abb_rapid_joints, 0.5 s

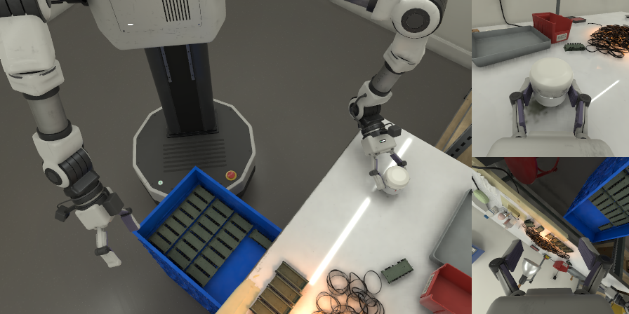R joints 128 -13 106 133 -27 161, 646 -105 173, 55 33 -77, -84 22 -50, 96. L joints 99 58 104 139 -73 -12, 505 573 41, 93 19 -32, 21 -98 1, 61. Torso joints 669. Camera 898 118 988, -48 4 -88, 11 99 -1
T_ROB_R: MoveAbsJ [127.7,-12.6,106.2,132.8,-26.6,161.2], vmax, fine, tool0;
T_ROB_R: g_MoveTo 95.8;
T_ROB_L: MoveAbsJ [99.3,57.6,103.7,139.0,-72.8,-12.0], vmax, fine, tool0;
T_ROB_L: g_MoveTo 60.5;
Set_torso [669.3];

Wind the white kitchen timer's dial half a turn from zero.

T_ROB_R: MoveAbsJ [127.7,-12.6,106.3,132.9,-26.7,161.1], vmax, fine, tool0;
T_ROB_L: MoveAbsJ [94.2,53.6,100.9,141.5,-75.6,-8.1], vmax, fine, tool0;
T_ROB_L: g_MoveTo 50.8;
